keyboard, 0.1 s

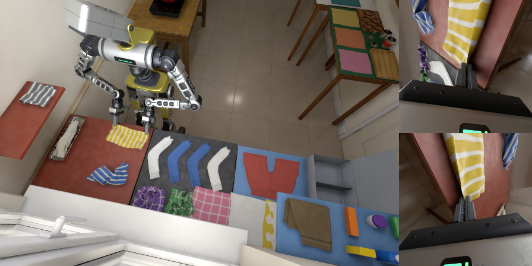R -554 1179 634, -19 66 -72, -16 -75 -64, 2. L -333 1178 572, -18 67 -72, 16 75 65, 2. Base. Camera 1980, 2 90 44, 100 -2 0

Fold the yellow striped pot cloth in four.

R> x2 L> x2
